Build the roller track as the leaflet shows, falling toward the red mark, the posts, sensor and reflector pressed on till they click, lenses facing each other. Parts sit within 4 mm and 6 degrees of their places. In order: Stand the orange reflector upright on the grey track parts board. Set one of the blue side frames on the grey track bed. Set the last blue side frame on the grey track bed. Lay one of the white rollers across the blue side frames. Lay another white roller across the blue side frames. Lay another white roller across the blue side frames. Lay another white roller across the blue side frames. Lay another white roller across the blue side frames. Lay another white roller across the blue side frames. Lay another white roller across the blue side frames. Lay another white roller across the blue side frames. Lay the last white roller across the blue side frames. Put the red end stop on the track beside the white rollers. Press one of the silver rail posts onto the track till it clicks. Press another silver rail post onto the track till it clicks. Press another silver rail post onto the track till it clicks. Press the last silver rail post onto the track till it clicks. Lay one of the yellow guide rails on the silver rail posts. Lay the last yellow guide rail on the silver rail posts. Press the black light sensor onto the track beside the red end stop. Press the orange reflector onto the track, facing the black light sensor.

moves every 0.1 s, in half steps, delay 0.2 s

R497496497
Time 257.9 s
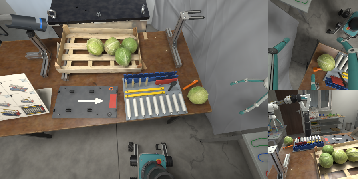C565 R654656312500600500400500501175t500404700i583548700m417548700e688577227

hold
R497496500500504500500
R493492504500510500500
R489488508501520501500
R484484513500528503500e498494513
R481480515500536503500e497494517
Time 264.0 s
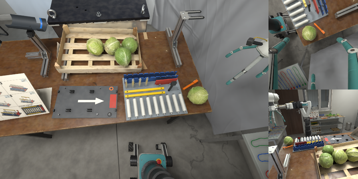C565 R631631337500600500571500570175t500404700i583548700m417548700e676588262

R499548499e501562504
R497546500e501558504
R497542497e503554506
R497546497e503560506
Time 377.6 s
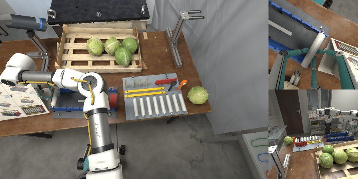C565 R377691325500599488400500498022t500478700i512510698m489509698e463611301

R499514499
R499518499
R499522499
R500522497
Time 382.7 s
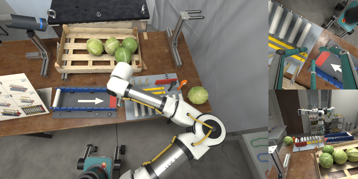C565 R492685317500600496401500490046t500471699i526515699m474515699e561609262

R630516487504498499500
R620532489503498500500
R608550490503498500500
R584558491
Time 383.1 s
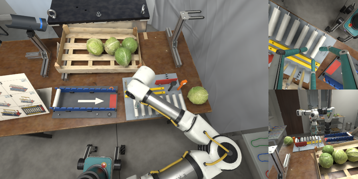C565 R517689315500600498401500488046t500471699i526515699m474515699e572614242

R552558494503498497500
R524542496
R507524499
hold
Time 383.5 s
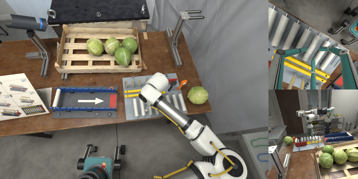C565 R529698314500600499401500487046t500471699i526515699m474515699e575617236

hold
hold
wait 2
R497496497
R496494499
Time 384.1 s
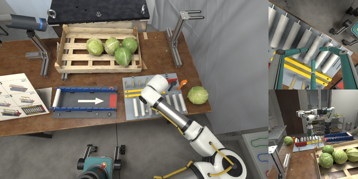C565 R529700314501600500401501487046t500471699i526515699m474515699e575618235

hold
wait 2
R496516499
R496534499501500501500
R496544499e500502503
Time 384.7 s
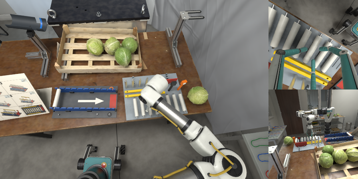C565 R529700314501600500401501487046t500471699i526515699m474515699e575618235

R497538500e500504503
R497522500
R497510500
hold
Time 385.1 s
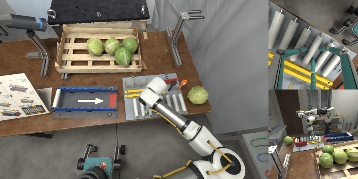C565 R529706315500600500401500487046t500471699i526515699m474515699e575618236

Rt500502500i498499500m502499500
Rt500508500i493496500m507496500
Rt500511500i490494500m510495500
Rt500502500i497499500m503499500
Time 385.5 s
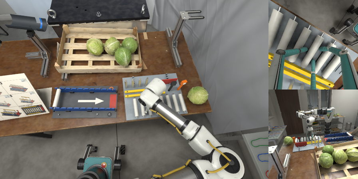C565 R528708315500600500401500487044t500472699i525514699m475514699e575619236

Rt500504498i495497498m504497498
Rt500505497i495496497m505496497
Rt500509498i492495498m508495498
hold
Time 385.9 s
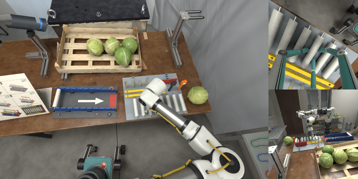C565 R529708315500600500401500487032t500476699i519511699m482511699e575619236

Rm505495499
Ri496495498
Ri497495498
hold
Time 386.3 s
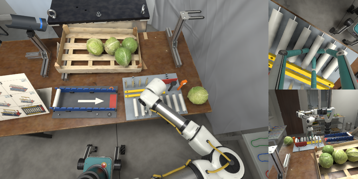C565 R528708315500600500401500487026t500478699i514511698m486511698e575619236

hold
R499486499
R499474499i497494499m503494499
R497464497
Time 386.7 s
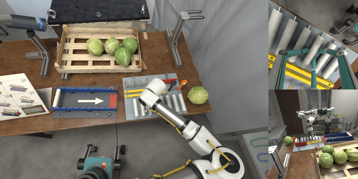C565 R529707315500600500401500487026t500478699i514511698m486511698e575619236

R497460497
R499460499
R499464499
R497476497
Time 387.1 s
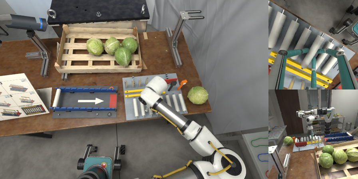C565 R529702315500600501401500487026t500477699i515510698m485510698e575618236

hold
Ri498494498m502494498
hold
R499496499
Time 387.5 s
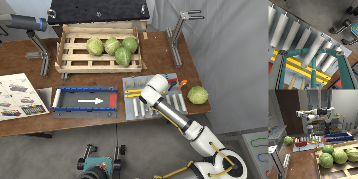C565 R528699315500600500401500487026t500477699i515510698m485510698e575617235

hold
R496484499
R492464500499500501500
R472440500500500503500i499494499m501494499
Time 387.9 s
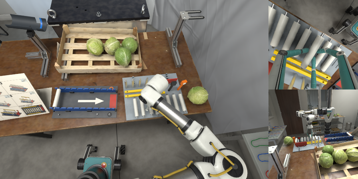C565 R529699315500600500401500487026t500477699i515510698m485510698e575617235

R443424502499502504500
R411424503500502506500e485470539
R387436504500504506500
R371454506499504507500
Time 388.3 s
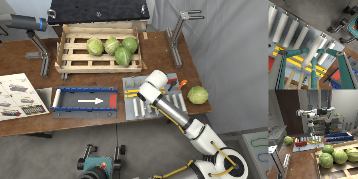C565 R521688315497600500401497488026t500477699i515510698m485510698e574614239

R363472505
R358484507499502507500
R357492505499502507500e452484583
R357494505500504508500e450486580
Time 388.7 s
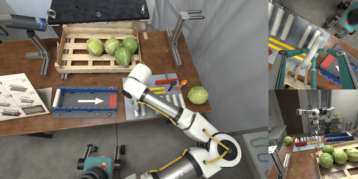C565 R501682316495600500401495490026t500477699i515510698m485510698e569610248

R359496504500504508500e442488581
R359498504500504508500i500495500e438492580
R358498507e433492580
R357496505501504507500e426494578
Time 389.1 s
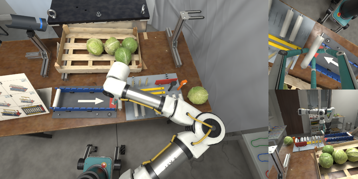C565 R474682318490600499401490492026t500477699i515510698m485510698e557607268

R357498505500504508500e420496575
R357498505500504508500e414498573
R360498505500504508500e410500568
R359498504e404502565
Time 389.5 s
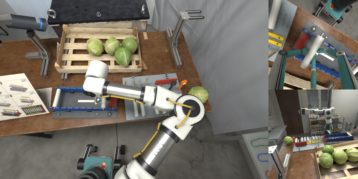C565 R452682319487599499401487494026t500477699i515510699m485510698e546606278

R359498504501502507500e402502560
R357498505501502507500e399504554
R358500507500504508500e396504548
R360502505500504508500
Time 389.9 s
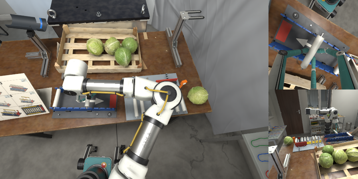C565 R428682320483599499401483496026t500477699i515510699m485510698e529605291

R360508505500504508500m500494500
R364514504501504507500
R374524506501504507500
R398532502e422526517
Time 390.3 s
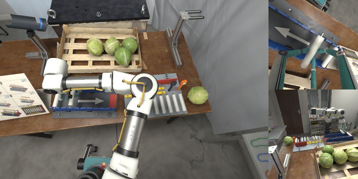C565 R404683322479598499402479498026t500477699i515510699m485510698e510606299

R431538501501502504500e449526511
R462532501e472520505
R483520500e493514501
R494506500501500501500
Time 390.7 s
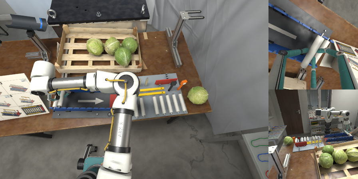C565 R387689323477597500403477499026t500477699i515510699m485510699e493611303

R499500499
R500498497501500501500
hold
hold
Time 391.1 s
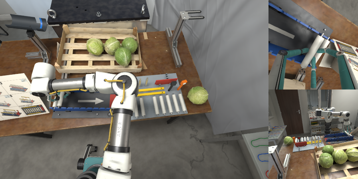C565 R386690323476597500403476499026t500477699i515510699m485510699e493612303

R497502497
R497506497500498500500
R497516497
R499522499
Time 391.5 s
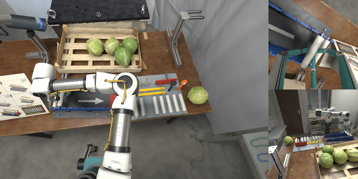C565 R387691323476597500403476499026t500477699i515510699m485510699e494612303

R499526499
R499526499
R497518497
hold
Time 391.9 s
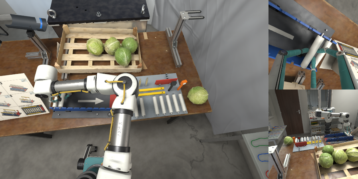C565 R386695323476597500403476499026t500477699i515510699m485510699e494614303

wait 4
R499500499
hold
hold
R501500499t500504499i500497500m500497499
Rt500499500i500499500m500499500
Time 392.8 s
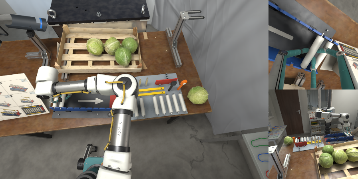C565 R386697323476597500403476499026t500477699i515510699m485510699e493615303

Ri501500500m499500500
R501500499t500498500i502501500m498501500
Rt500498500i503501500m497501500
Rt500497500i503501500m497501500
Rt500497500i508503500m492503500
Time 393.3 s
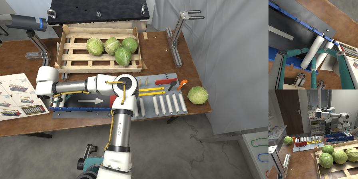C565 R387697323476597500403476499030t500475699i516511699m484512699e494616303

Ri509503500m491503500
R497498497i506502501m494501501
R497496497i501500501m499500501
R497478497
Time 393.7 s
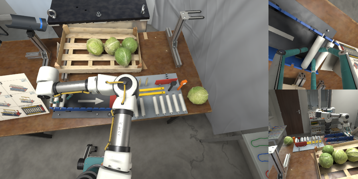C565 R387697323476597500403476499044t500472699i525514699m475515699e494616303

R500460497t500499500i500501500m500501500
R518450496i501501500
R542452495500498497500t500499500m499500500e540468492
R576462492e565472487
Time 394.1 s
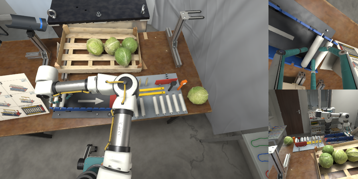C565 R387694323476597500403476499045t500471699i525514700m475515700e494614303

R603472491500498494500e587476480
R622482487499498493500e599484473
R630488487500496492500
R632492489500496492500
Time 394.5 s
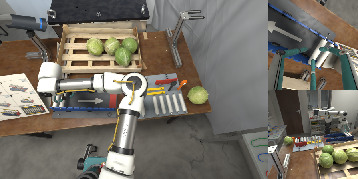C565 R401687322477597500403477498047t500470699i526515700m474515700e509609299

R632496489500496492500
R632498489499496490500e602496450
R632498486e597492445
R632498486499496490500
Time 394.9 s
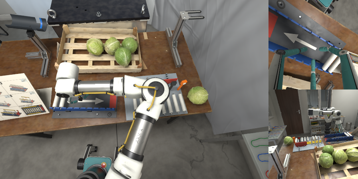C565 R421686320481598500402481496047t500470699i526515700m474515700e523608294

R632496486499496490500
R630496487500496492500
R632498489500498492500
R632498489500498492500e584504420
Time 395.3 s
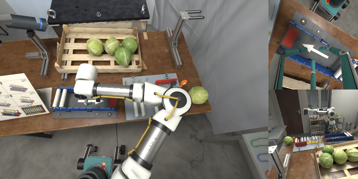C565 R447686318486599500401486493047t500470699i526515700m474515700e544607281

R632498489499496490500e574502422
R630498487500496492500e570504417
R632498486500496492500
R632500486500496492500
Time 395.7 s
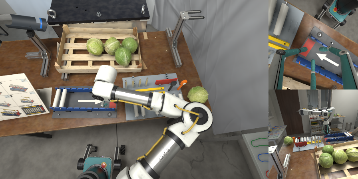C565 R471686317490600500401490491047t500470699i526515700m474515700e557608267

R632504486500496492500
R629512489500496492500
R627522487500498492500
R618538489500498492500e535520427
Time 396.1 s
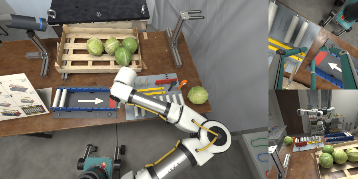C565 R491687315493600500401493489047t500470699i526515700m474515700e566610256

R602552490500498492500
R568556492500498492500
R540552495
R514534497
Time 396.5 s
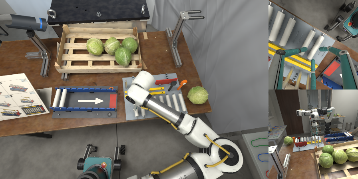C565 R512692313497600500401497488047t500470699i526515700m474515700e572614243

hold
hold
hold
hold
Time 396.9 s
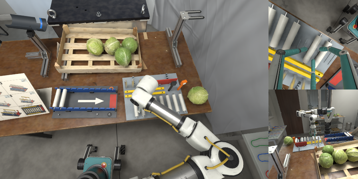C565 R517700313500600499401500487047t500470699i526515700m474515700e573616241

hold
hold
R499496499
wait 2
R497514500
R497530500
R497540500
R497538500
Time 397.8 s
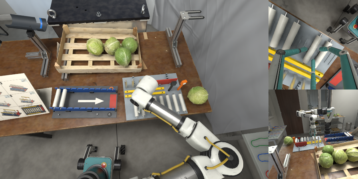C565 R517700313500600500401500487047t500470699i526515700m474515700e573616241

R499524499503498500500
hold
R499502499
R499498499500500500500t500502500i497498500m503499500
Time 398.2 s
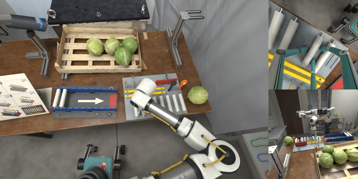C565 R517707313500600500401500487047t500470699i526515700m474515700e573618242

Rt500508500i492495500m508496500
Rt500503500i499499500m501499500
Rt500505499i493496498m507496498
Rt500508498i489494497m511494497
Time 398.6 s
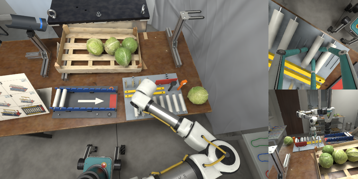C565 R517707313500600500401500487039t500474699i522513700m478513700e573618241

hold
Rt500508498i494495498m506495498
Ri496495498m504495498
hold
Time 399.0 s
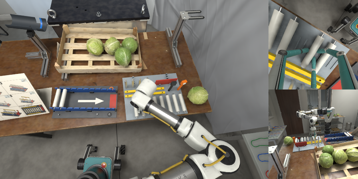C565 R517707313500600500401500487026t500477699i514511698m486511698e573618241

hold
R497486497
R497474497
R499464499
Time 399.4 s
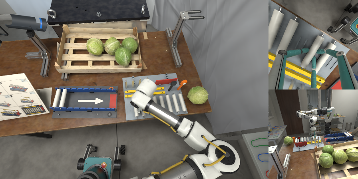C565 R517707313500600500401500487025t500477699i513510698m487510698e573618241

R497462500
R497462500
R499464499
R497474497
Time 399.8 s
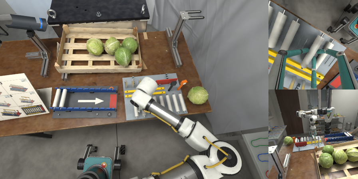C565 R517701313500600500401500487025t500477699i513510698m487510698e573617241

hold
hold
hold
R494476500
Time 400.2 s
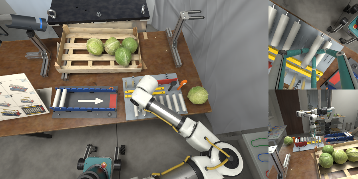C565 R517699313500600500401500487025t500477699i513510698m487510698e573616241

R486456500
R463434502500502503500e494476514
R436426503500502506500e485468531
R408430506499504507500
R388444506499504507500
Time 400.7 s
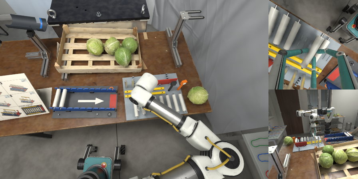C565 R514691314499600500401499487025t500477699i513510698m487510698e572613243

R375462507499504507500
R370476507499502507500
R368488508500502508500e448480579
R368494508500504508500
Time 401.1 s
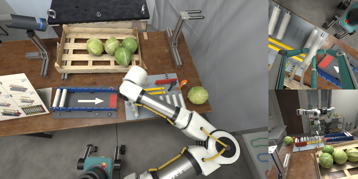C565 R495683315495600500401495490025t500477699i513510698m487510698e565609256

R368496508500504508500
R367496507500504508500
R367498507500502508500
R367498507500504508500e427494571
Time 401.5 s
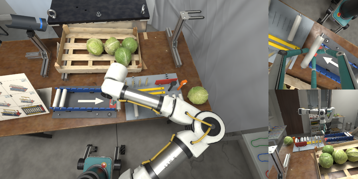C565 R475682317491600500401491491025t500477699i513510698m487510698e558606266

R368496508500504508500e426494567
R368496508500504508500e419496566
R368498508500502508500e417500561
R368498508500502508500e412502558
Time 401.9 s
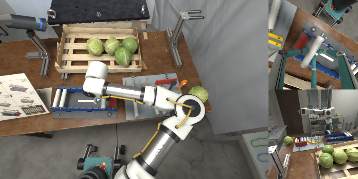C565 R450682319487599499401487494025t500477699i513510698m487510698e541604283

R367500507500504508500e410506554
R367502507500504508500e409510550
R368506508503504509500e405512546
R371510508503504509500e405512540
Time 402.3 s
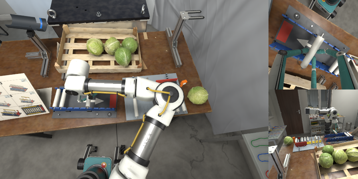C565 R427682320482598499402482495025t500477699i513510698m487510698e524605293

R378520507503502509500
R391528506501502507500
R421536505500502506500
R450536501
